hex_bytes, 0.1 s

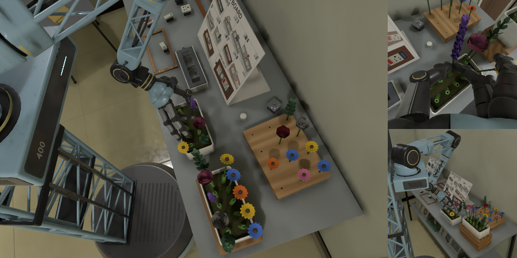R -156 932 509, 68 67 -31, -34 -9 -94, 0, tips 0 -13 175, 30 99 174, 0 10 178, -30 100 174. Camera 1094, -14 90 42, 99 16 0

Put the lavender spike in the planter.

7D07F982D800800800FFF800800800800800800800800800800800800
